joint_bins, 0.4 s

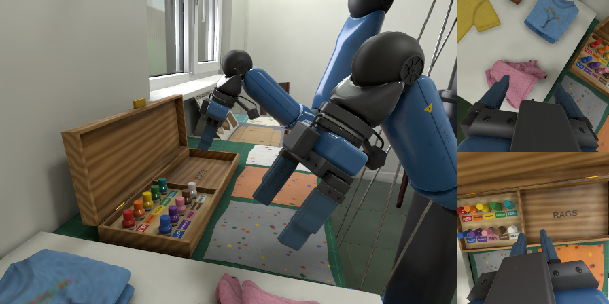R joints -10 12 115 -11 -110 25, 535 -178 151, 32 -12 -94, -35 -94 0, 31. L joints 9 4 132 5 -104 -7, 503 261 194, 52 0 -85, -1 -100 0, 94. Torso joints 640. Base. Camera 645 572 391, -21 -92 -33, -98 21 4

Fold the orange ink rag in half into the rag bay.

128 129 126 128 128 128 84 129 129 126 128 129 128 255 128 76 119 85
